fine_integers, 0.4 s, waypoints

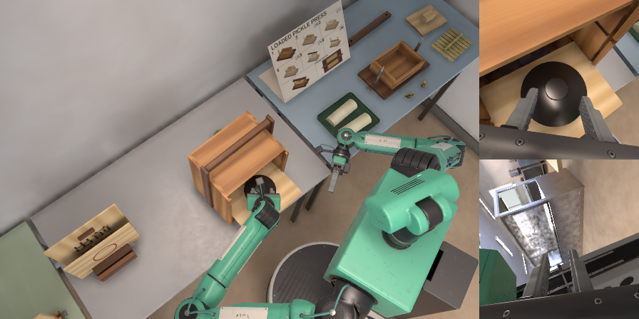R 250 -225 181, -24 94 -23, -8 -25 -96, 26. L 456 -46 268, 34 -55 -77, -85 -53 0, 56. Base. Camera 256 446 1765, 21 -34 -92, -85 -53 1
24961,-22500,18114,-18060,-984,2732,2589,45597,-4581,26814,23371,-12970,8483,5603,0,0,0

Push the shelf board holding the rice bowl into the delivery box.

22439,-19587,20869,-14034,1287,6134,1986,45601,-4576,26817,23384,-12968,8486,5603,-5,-13,0
